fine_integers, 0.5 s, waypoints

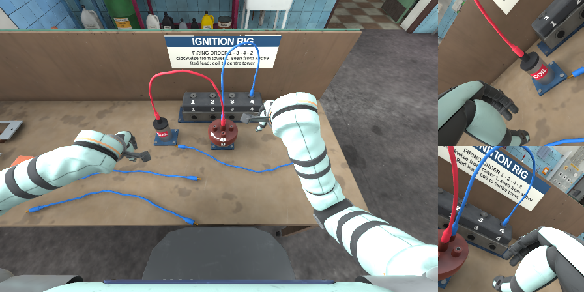R 453 -119 188, 15 19 -97, 95 -29 9, 27, tips 13 19 104, 18 59 106, 4 59 105. L 385 261 130, 3 7 -100, -96 -28 -5, 27, tips 12 -19 105, 18 -59 106, 3 -59 105. Base. Head 0 52. Camera 116 1 585, 54 0 -84, 0 -100 0
45293,-11903,18758,-24441,-18377,-3569,2672,1259,1946,10426,1759,5874,10578,356,5883,10497,38485,26080,12961,-24595,18342,264,2721,1228,-1941,10490,1768,-5943,10560,315,-5902,10537,0,0,0,5,9023

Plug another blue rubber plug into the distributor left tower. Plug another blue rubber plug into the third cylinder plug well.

40236,-14450,13453,-26824,-21615,3033,2718,1269,1904,10409,1755,5884,10576,336,5886,10515,35527,31716,8995,-21743,15121,5597,2728,1244,-1971,10488,1765,-5908,10558,318,-5883,10534,4,-3,0,-20,9005
